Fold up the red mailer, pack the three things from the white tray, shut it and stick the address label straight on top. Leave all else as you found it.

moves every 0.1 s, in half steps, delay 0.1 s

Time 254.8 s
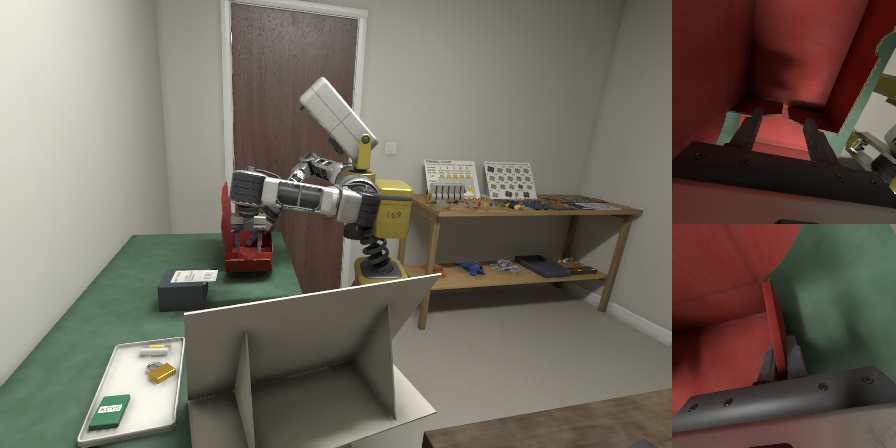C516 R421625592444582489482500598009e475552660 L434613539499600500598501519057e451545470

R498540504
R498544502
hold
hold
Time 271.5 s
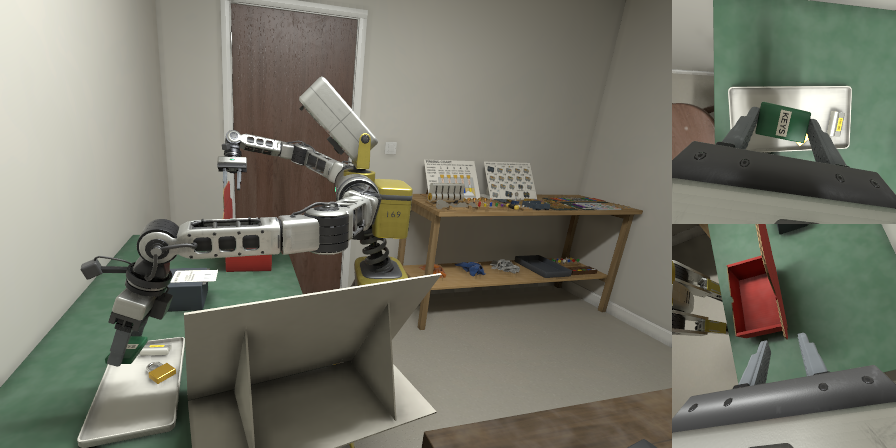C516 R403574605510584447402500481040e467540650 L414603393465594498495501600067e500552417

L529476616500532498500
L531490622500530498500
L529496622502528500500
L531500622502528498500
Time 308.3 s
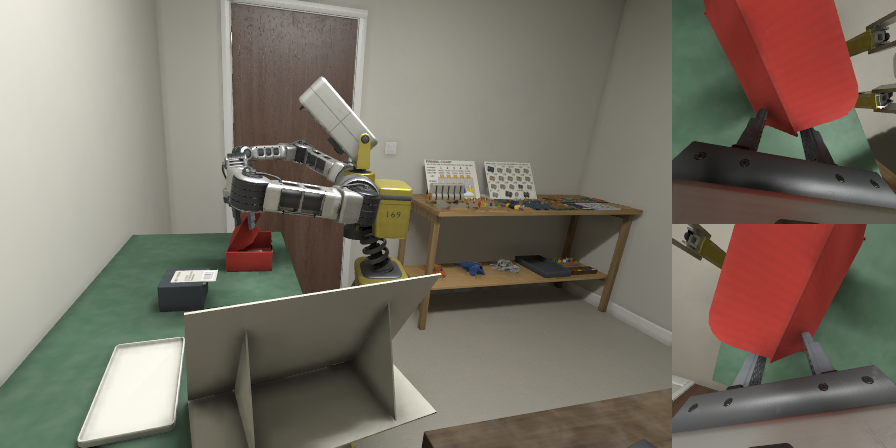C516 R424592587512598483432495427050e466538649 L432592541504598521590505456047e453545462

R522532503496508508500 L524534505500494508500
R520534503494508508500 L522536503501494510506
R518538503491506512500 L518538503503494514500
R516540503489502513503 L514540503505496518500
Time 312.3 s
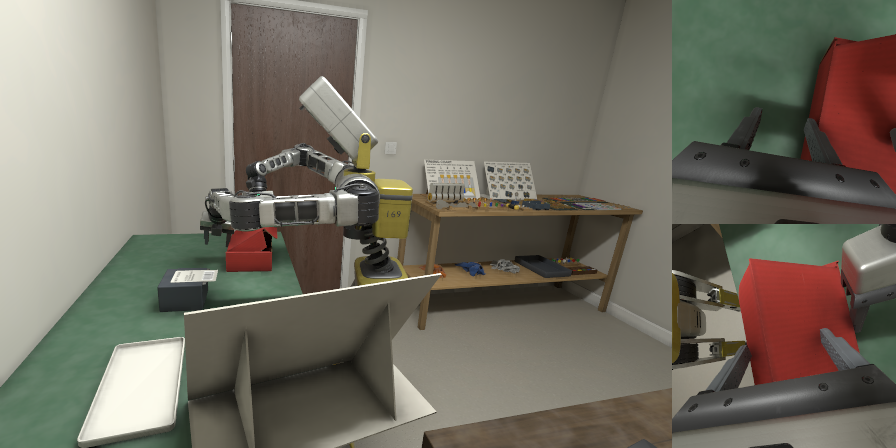C516 R438600566515588455402507483092e468541652 L401615559479587544597514518060e449561473

R488512497499500510493
R488510497498500508500
R486510499500500506489
R484508497500500506500
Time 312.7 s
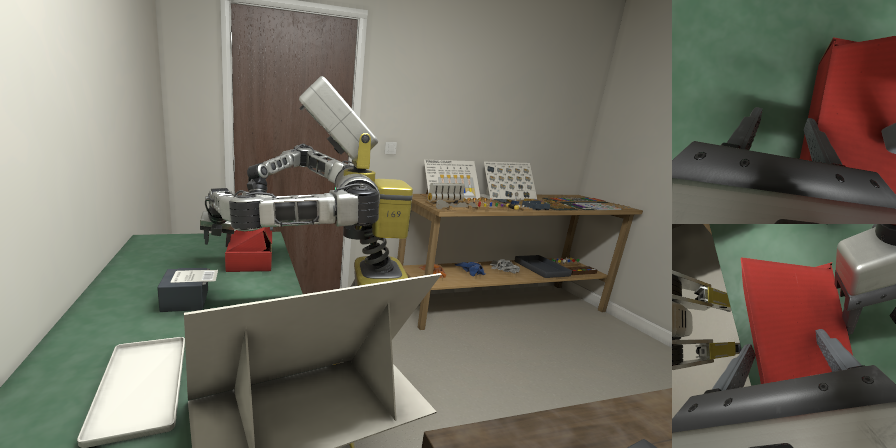C516 R436602566508588453402500483077e468542652 L401615559479587544597514518060e449561473

R486510497500500506500e498498498
R492514500497500512500e506498504
R500516500497500518500
R504516500495500520500
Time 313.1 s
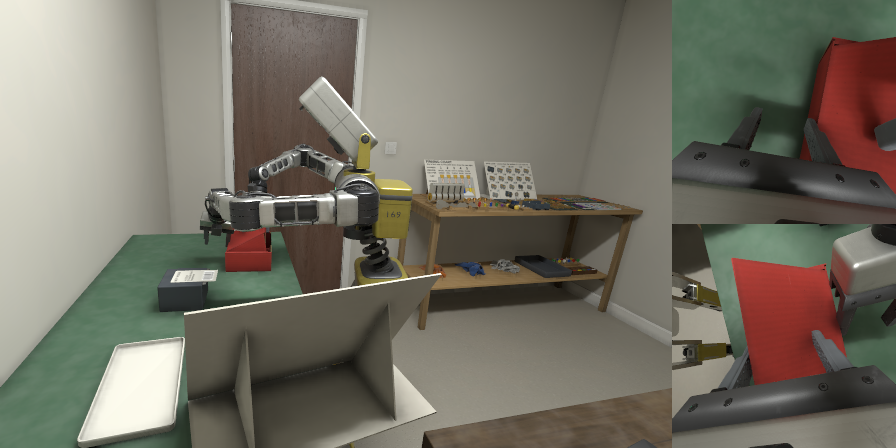C516 R435604565502588453402493482076e468542652 L401615559479587544597514518060e449561473

R504516500495500518500
R506516500497500514500
R508516502497500510500
R510512503500500498500
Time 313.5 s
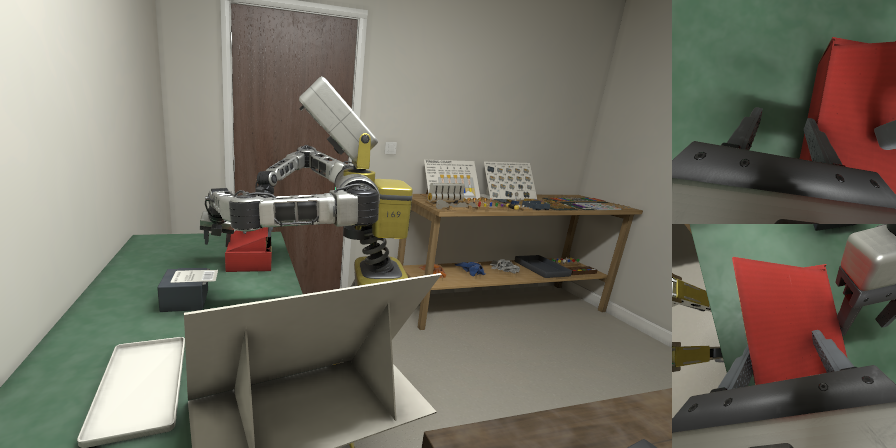C516 R436607566491586450403480483076e472543656 L401615559479587544597514518060e449561473

R512508503505500484503
R512508503505500478500
R512510503505500478506
R514510503505500478500
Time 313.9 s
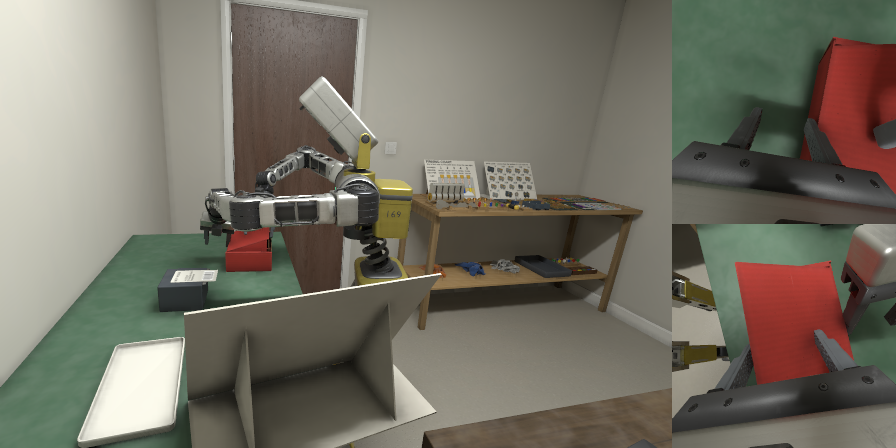C516 R437608566498587451402488483086e471543655 L401615559479587544597514518060e449561473

R514508503505500480507 L498500500
R516508503505500480500
R514506501505500480503e487498487
R512506501503500484500e489496487
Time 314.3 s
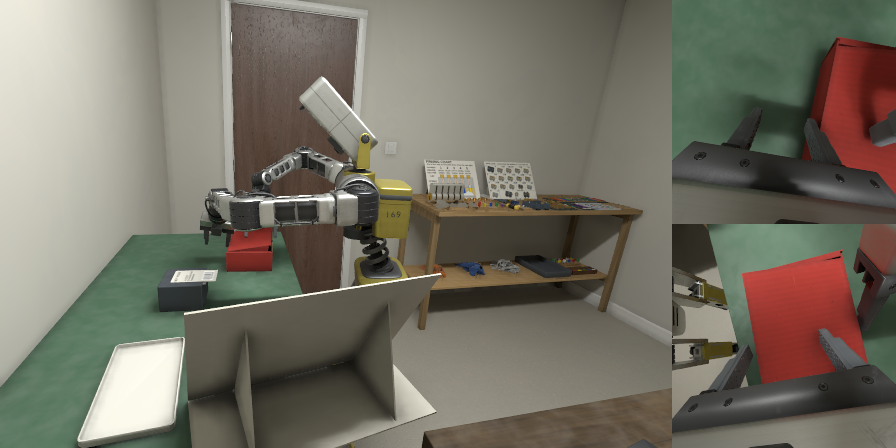C516 R440609567509588454402501483097e469544654 L401615559479587544597514518060e449561473

R510508501503500486503
R510510501503500486500
R508508500503500486500
R508506500501498488500
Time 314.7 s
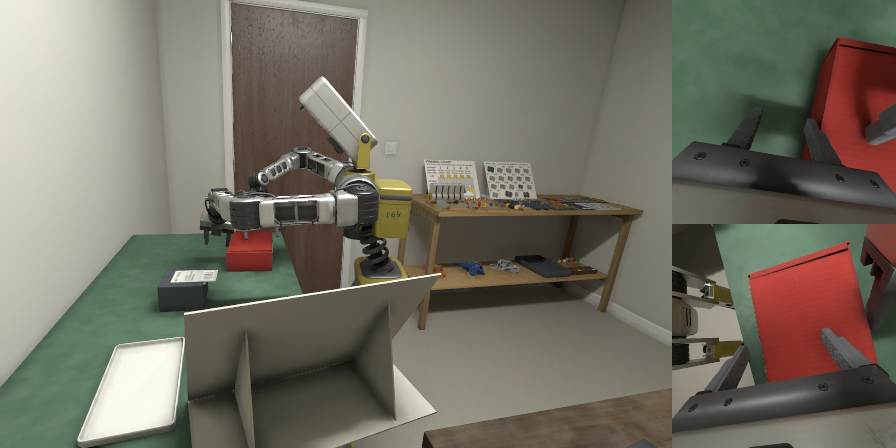C516 R440610567516588455402509483100e467544652 L401615559479587544597514518060e449561473

hold
hold
R508506500502500496500
hold
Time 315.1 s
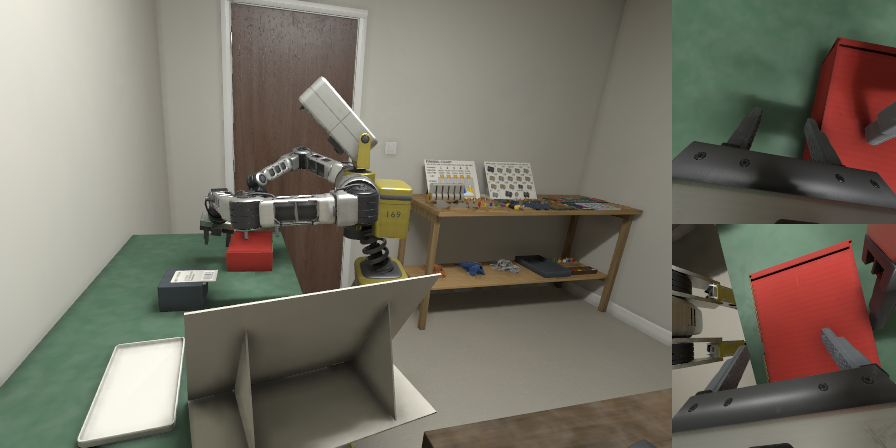C516 R440610567518587455402511483100e467544651 L401615559479587544597514518060e449561473

R506506500
L500498500
R506494500e496490496 L500490500e500488500
R506478500e496474496 L500474500e500472500
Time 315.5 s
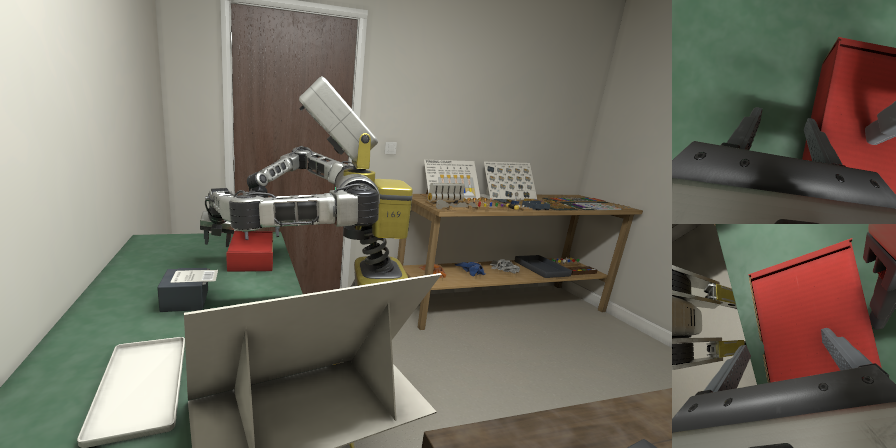C516 R441610567518588455402511483100e467544651 L401615559479587544597514518060e449561473

R502460498e498462498 L500460500e500460500
R500450498e500458500 L500452500e500456500
R500450500e500456500 L500452500e500456500
R500456500e500456500 L500456500e500456500
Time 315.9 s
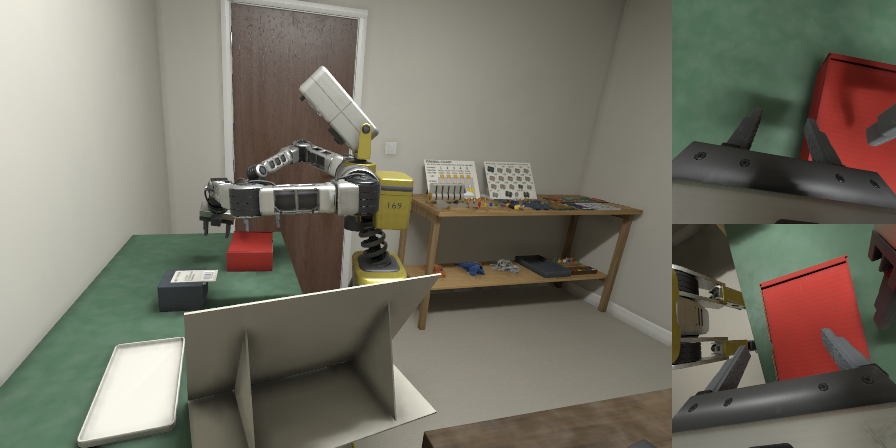C516 R441600567519587456402513483100e467537651 L401605559479587544597514518060e449553473

R500468500e498462500 L500468500e500462500
R500484500e498474498 L500482500e502476502
L500496500
hold
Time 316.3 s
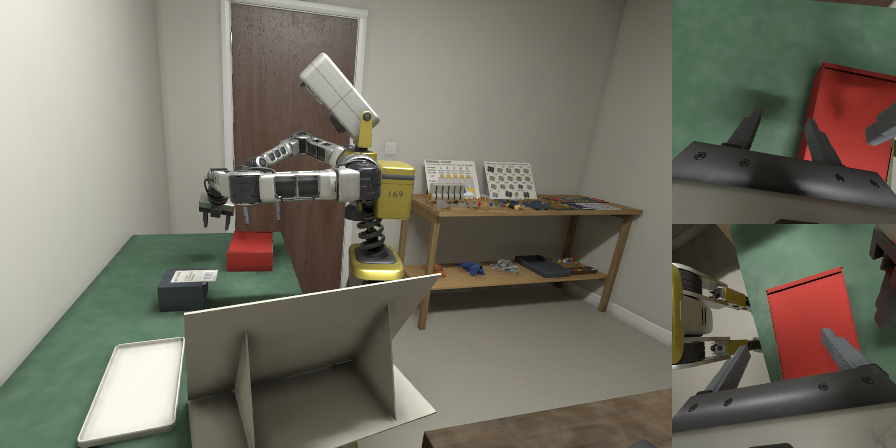C516 R441595567519588456402513483100e466528651 L401599559479587544597514518060e449545473

hold
hold
R487496521496502498480 L521490451486506505493
R472494540492502496460 L542482400473510508487
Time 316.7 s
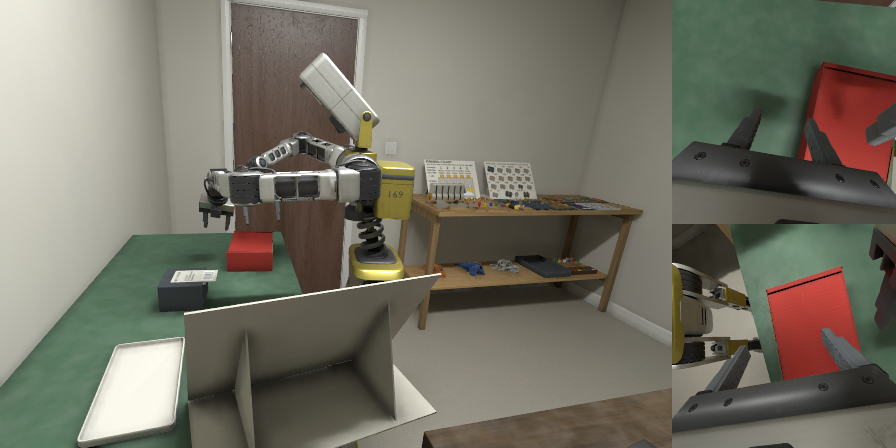C516 R441595567520587455402513483100e466528651 L402599558479588543597515517060e449545473

R467494546492502496500 L549480383469510510500e529454414
R467494546492502498479 L549482381469512512494e535456418
R465494548492502498500 L547484381471512514500e543462418
R467496548492502496480 L545490380475512517496
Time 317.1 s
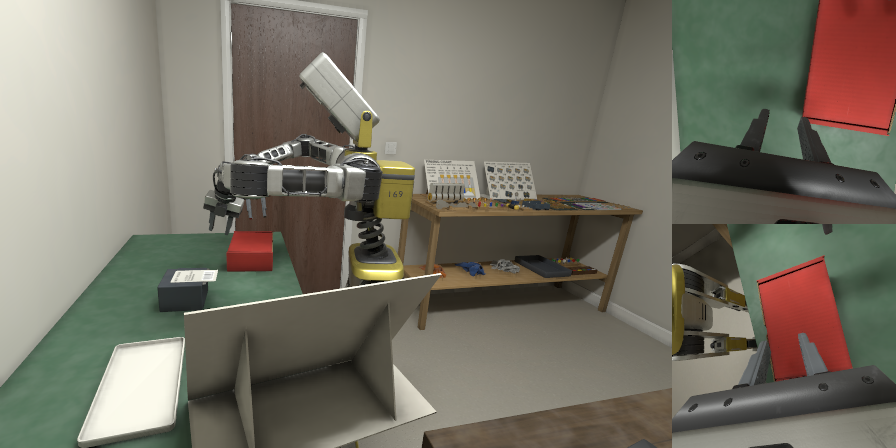C516 R433593578521584449402515484040e471531656 L412595532473593524596526504041e455537456

R467496546492502496500 L541496378483512519500
R467494546492502498480 L539500376489514523496
R467494546492502498500 L538506374494518530500
R469494542492502496500 L535510378500518534497
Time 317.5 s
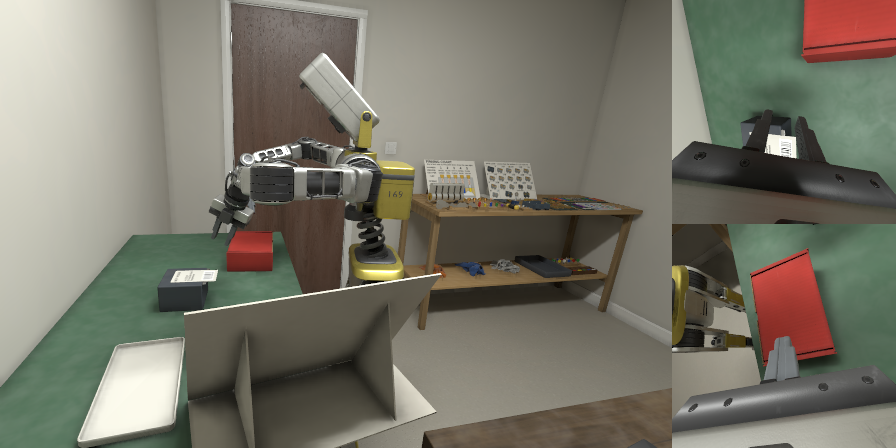C516 R426592588523580444403517484000e473534658 L421594506459590517590543491033e471534435

R480498525 L533516388506514540500
R494500508498500500500 L528518403511510547500
L522516437514504541500
L514512473512500531500
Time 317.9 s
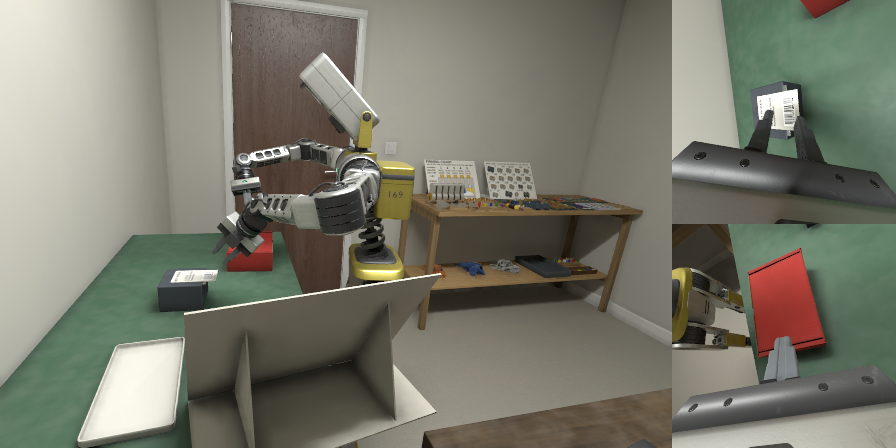C516 R423592593524577441403518484000e473536658 L428597482435571527571569487030e506542416

L507510488513498525500
L507510486513498525500
L509510486513498525500
L507510490511498523500
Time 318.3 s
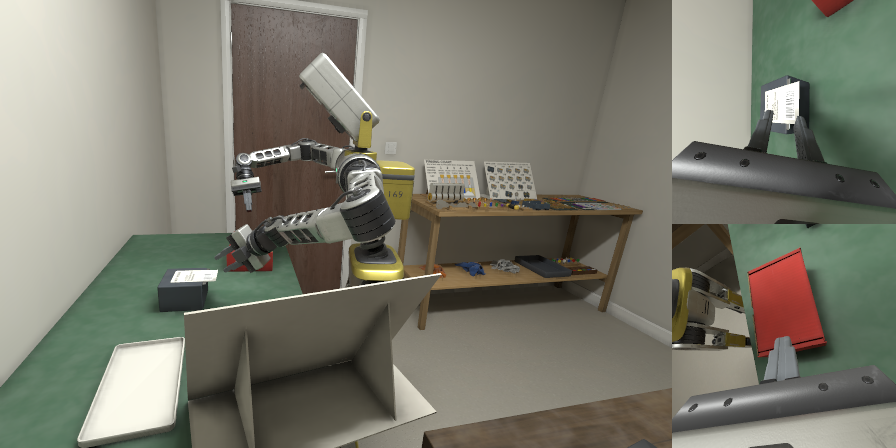C516 R423592593524577441403518484000e473536658 L430600479422554532555583495030e519543414

L504508494509498523500
L504508494511498521500
L506508494511498521500
L506508494511498521500
